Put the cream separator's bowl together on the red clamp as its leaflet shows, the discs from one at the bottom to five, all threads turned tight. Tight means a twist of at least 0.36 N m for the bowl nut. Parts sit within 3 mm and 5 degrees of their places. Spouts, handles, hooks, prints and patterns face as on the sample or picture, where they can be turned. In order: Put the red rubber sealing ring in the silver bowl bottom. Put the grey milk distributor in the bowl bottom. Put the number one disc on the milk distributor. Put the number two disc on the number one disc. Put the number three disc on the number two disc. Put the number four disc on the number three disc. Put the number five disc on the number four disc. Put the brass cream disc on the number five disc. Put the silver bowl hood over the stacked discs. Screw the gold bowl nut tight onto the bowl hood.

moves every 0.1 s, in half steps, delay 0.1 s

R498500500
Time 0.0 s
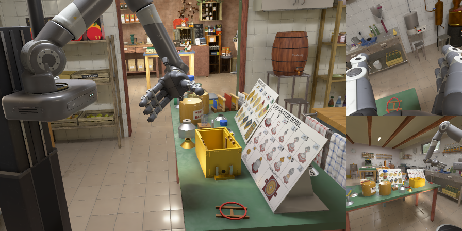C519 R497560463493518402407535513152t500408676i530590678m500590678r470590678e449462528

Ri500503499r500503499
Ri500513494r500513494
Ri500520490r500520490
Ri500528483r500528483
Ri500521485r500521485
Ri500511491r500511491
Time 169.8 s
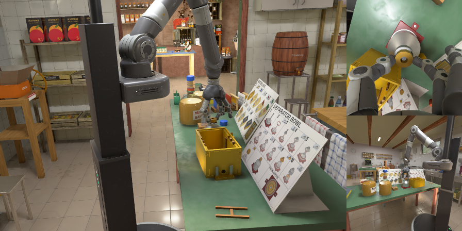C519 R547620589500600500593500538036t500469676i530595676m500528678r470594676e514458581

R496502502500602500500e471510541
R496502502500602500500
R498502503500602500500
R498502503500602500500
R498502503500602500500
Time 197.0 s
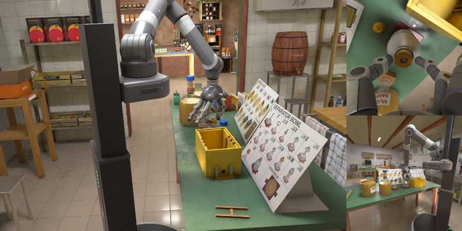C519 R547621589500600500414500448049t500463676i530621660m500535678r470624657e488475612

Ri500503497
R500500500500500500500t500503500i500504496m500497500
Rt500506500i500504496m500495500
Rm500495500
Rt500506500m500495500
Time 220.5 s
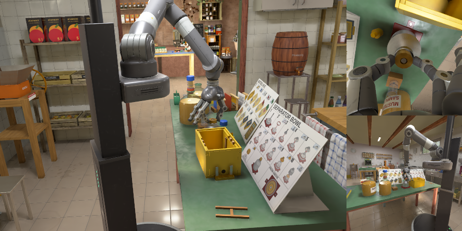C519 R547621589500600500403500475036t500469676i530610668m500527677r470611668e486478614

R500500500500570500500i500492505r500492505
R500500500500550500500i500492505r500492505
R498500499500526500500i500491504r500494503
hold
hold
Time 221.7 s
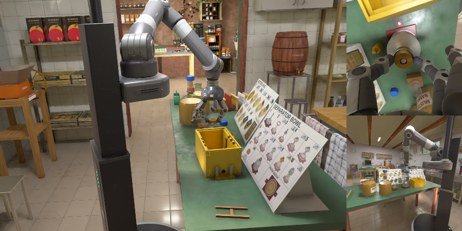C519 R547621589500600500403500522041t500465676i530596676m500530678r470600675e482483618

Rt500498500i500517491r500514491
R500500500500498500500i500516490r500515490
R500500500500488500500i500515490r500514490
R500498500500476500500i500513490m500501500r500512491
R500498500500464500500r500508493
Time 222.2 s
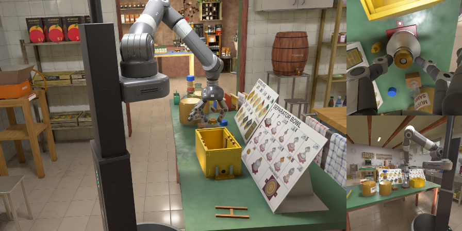C519 R546621589500600500401500513048t500463676i530619662m500534678r470621661e483482617

R501500498500456500500i500505496
R501500498500444500500r500503497e511488491
R501500498500434500500i500501499r500503497
R500500500500436500500r500503497
R500498500500446500500r500503497
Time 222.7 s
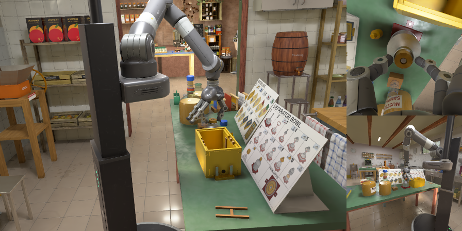C519 R547621589500600500406500465049t500463676i530624658m500535678r470621660e486479615

R500500500500468500500i500503497r500503497
Rr500503497
hold
Rr500503497
Rt500503500i500503498m500498500r500506494
Rt500505500m500496500
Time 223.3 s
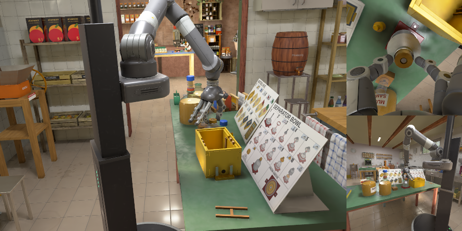C519 R547621589500600500415500447049t500463676i530622659m500535678r470618663e488476613

Rt500505500m500496500
Rt500505500m500496500
Rt500499500m500496500
Rt500499500m500496500
Rm500496500
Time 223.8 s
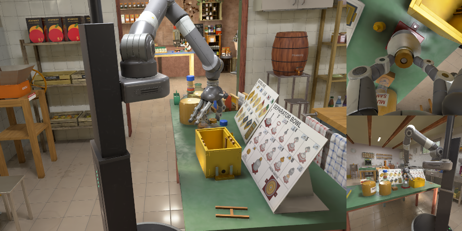C519 R547621589500600500415500447040t500466676i530625657m500529678r470619662e488476613

Rt500506499i500499501m500496499r500505496
Rt500510498i500494505m500490497r500502499
Rt500514496i500493506m500484495r500497502
Ri500492506r500492506
R498498499500522500500t500513497i500492506m500483495r500492506
R498498499500552500500t500513497i500492506r500492506
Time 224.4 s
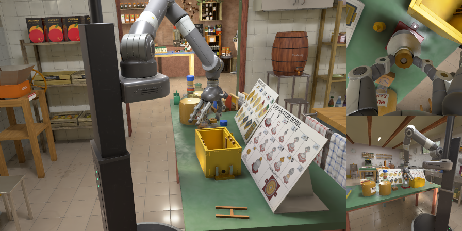C519 R547621589500600500414500449036t500468676i530617663m500528678r470615665e487477613

R498500499500566500500i500492505r500492505
R498500499500566500500i500492505r500492505
R498498499500544500500i500492505r500493504
Ri500492505r500493504
R498500499500502500500i500492504r500494503
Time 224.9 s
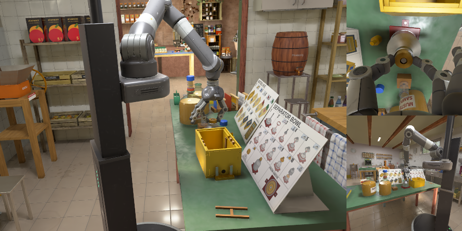C519 R547621589500600500400500495035t500468676i530606670m500527678r470605672e484480616

Ri500493504r500495502
Rt500511497m500486496
Rt500505499i500501500m500494499r500501500
Rt500499500i500504498m500501500r500503499
Rt500498500m500502500
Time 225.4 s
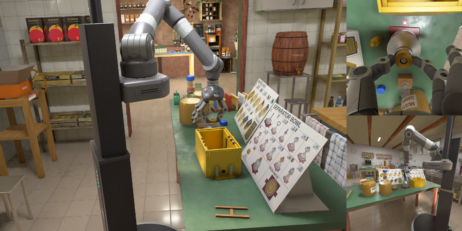C519 R547621589500600500400500496036t500468676i530598675m500527678r470599675e484481616

Rt500497500m500503500
Rt500496500m500504500
Rt500496500i500510494m500505500r500510494
Ri500515490m500504500r500515490
Rt500499500i500516489m500503500r500518487
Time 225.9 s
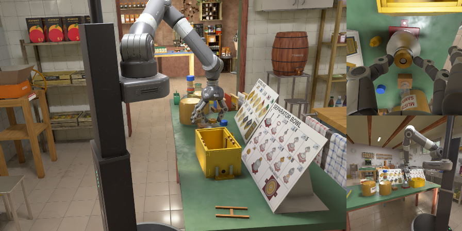C519 R546621589500600500400500496047t500463676i530606671m500533678r470606671e484481616

Ri500514490r500514489
Ri500510493r500510493
R500500500500490500500
R500500500500474500500i500502498r500503498
R501500498500458500500
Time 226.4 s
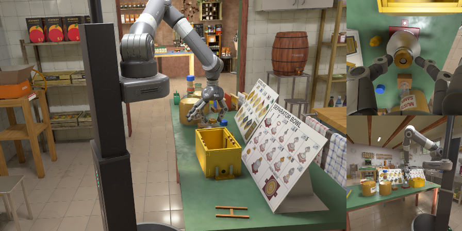C519 R546621589500600500400500493049t500462676i530623658m500535678r470623658e484480616

R501498498500448500500i500502498
R500498500500442500500i500504497
R500500500500442500500
R500500500500460500500i500502498
hold
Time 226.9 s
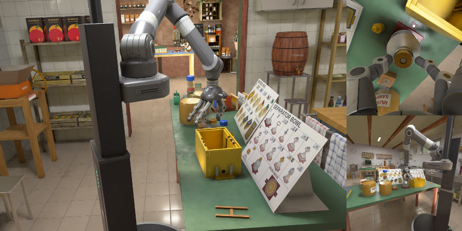C519 R546621589500600500418500443049t500462676i530624657m500535678r470624657e489475612

hold
Rt500503500m500498500
R501500498t500506500m500495500
hold
Rt500506500m500495500
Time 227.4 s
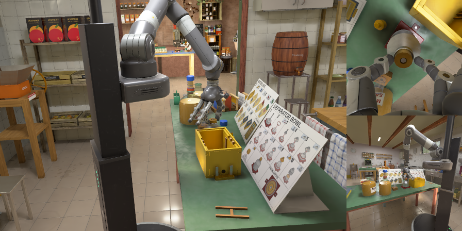C519 R547621589500600500419500441042t500466676i530625657m500531678r470624657e489475612

Rt500501499m500495500
Rm500495500
Rt500505499m500496499
Rt500517495i500495504m500480493r500497502
Rt500527491i500493506m500466485r500494505
Rt500531488i500493506m500460480r500493506
Rt500529489i500492506m500460481r500492506
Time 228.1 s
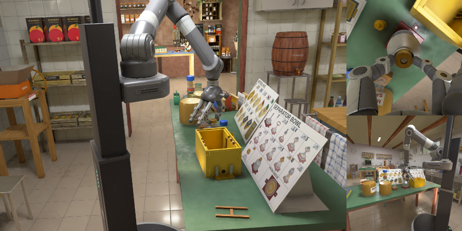C519 R547621589500600500419500441035t500469676i530621660m500527678r470621660e489475612

R498498499500514500500t500529489i500492506r500492506e491506506
R498498499500530500500i500492506m500460481r500492506
R497498501500538500500i500492505r500492505
R497498501500540500500i500492505r500492505
R497498501500542500500i500492505
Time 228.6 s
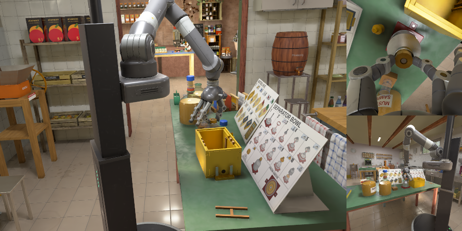C519 R547621589500600500410500457034t500469676i530609669m500526677r470610669e487477614

R497498501501542498500i500492505r500494504
R497500501501540498500
R497498501502540501500
R497498501502542501500i500499500r500500499
R497498501500540500500
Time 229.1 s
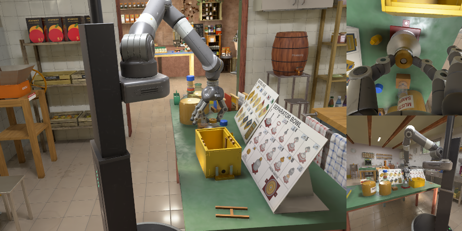C519 R547621589500600500400500498034t500469676i530599675m500526677r470601674e484481616

R497498501500540500500r500500499
R497500501500542500500i500498501r500496502
R497500501500544500500i500497501r500494503
R497500501500542500500
R498500496500530500500
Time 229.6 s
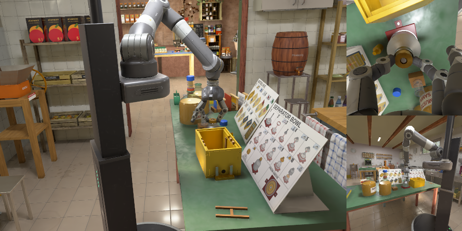C519 R547621590500600500405500531034t500469676i530597675m500526677r470598675e481484618

Ri500499500r500498501
hold
hold
R498500499500500500500
hold
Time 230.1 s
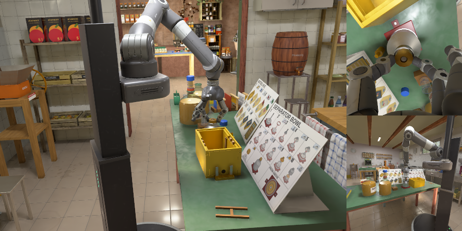C519 R547621591500600501409500542033t500469676i530595676m500526677r470595677e481485619

hold
hold
R500500500500500500500
hold
hold
hold
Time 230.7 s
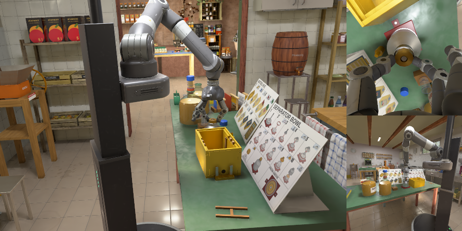C519 R547621591500600501409500541035t500469676i530595676m500527677r470594677e481485619

Rt500524491m500467486
Rt500509497m500487496
Rt500499500m500501500
Rt500498500m500502500
Rt500497500m500502500
Rt500497500m500503500
Rt500495500i500513493m500506500r500514493
Ri500520489r500519490
Rt500498500i500520488r500517490
Ri500517488r500512492
Ri500511491r500509493
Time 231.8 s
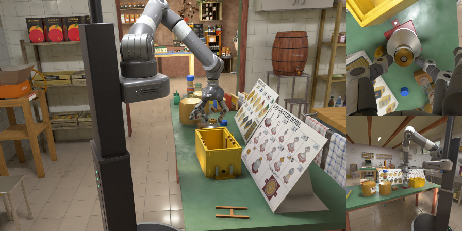C519 R547621591500600501409500542049t500463676i530615665m500534678r470613667e481485619

R498500496500492500500i500507494r500509493
R494500491500478500500i500504497r500507493
R496498492500462500500
R499498497500448500500r500504496
R500500500500432500500r500503497
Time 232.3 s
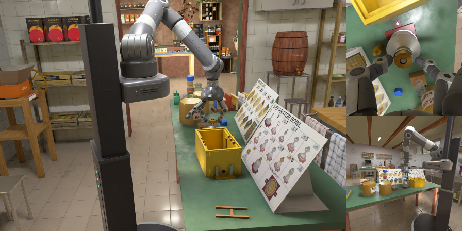C519 R547621589500600501402500521049t500463676i530625657m500535678r470620661e483482617

R500500500498420499500r500503497
R500500500500426500500
R498500499500438500500r500503497
R501500498500464500500r500506494
hold
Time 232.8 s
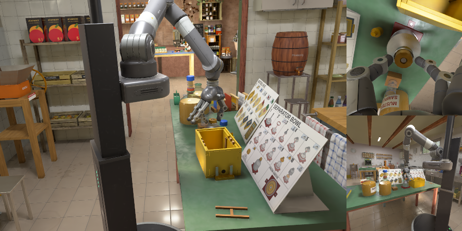C519 R547621589500600500410500457049t500463676i530625657m500535678r470618663e488476613

hold
Rt500503500m500498500
Rt500505500m500496500
R500500500500500500500t500505500
Rt500505500m500496501
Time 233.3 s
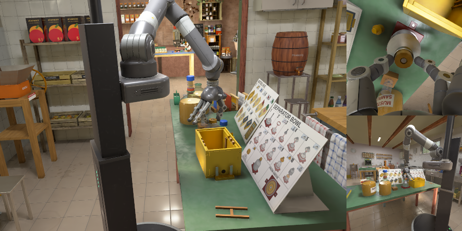C519 R547621589500600500410500456044t500466676i530625657m500532678r470619662e488476613

Rt500505500m500496501
Rt500499500m500496500
Rt500499500m500494500
Rt500510498i500499501m500486496r500505496
Rt500522493i500495504m500472489r500501499
Rt500531488i500492507m500459480r500497503
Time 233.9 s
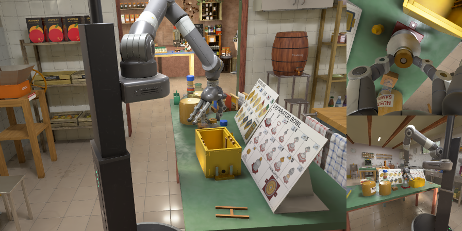C519 R547621589500600500410500456036t500468676i530624658m500527678r470620661e488477613

R500498500500502500500i500492506r500493506
R498498499500514500500t500530488i500492506m500459480r500493505
R498498499500526500500i500492506r500493505
R498498499500532500500i500492505
R498498499500534500500i500492505
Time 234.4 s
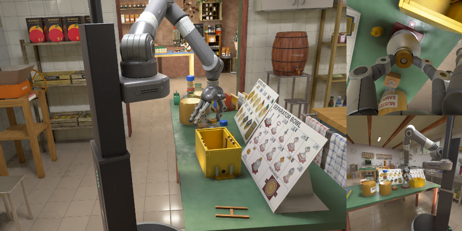C519 R547622589500600500406500465034t500470676i530613667m500526678r470609670e487477614

R498498499500534500500i500493504r500501499
R498498499500534500500i500492504
R498498499500528500500
R498500499500488500500i500494503
Ri500494503
